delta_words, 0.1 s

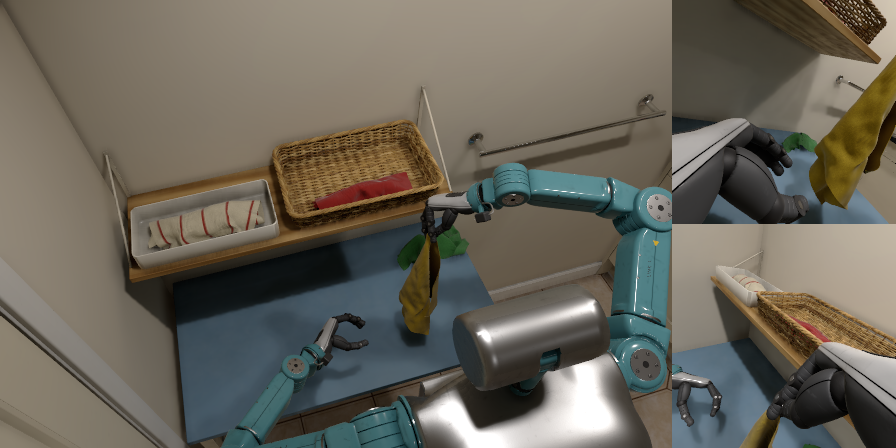R 180 928 678, -29 90 -31, -73 0 69, 0, tips 9 48 122, 19 34 118, 2 54 129. L 25 1204 577, 89 43 15, 17 0 -99, 37, tips 15 -21 124, 21 -73 125, 4 -73 125. Base. Camera 1386, -3 79 61, 100 3 0

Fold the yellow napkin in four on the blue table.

R left 4 away 2 cw 6t512531482i499490494m503479489 L right 0 close 1t500500500i500500500m500500500 B500500500
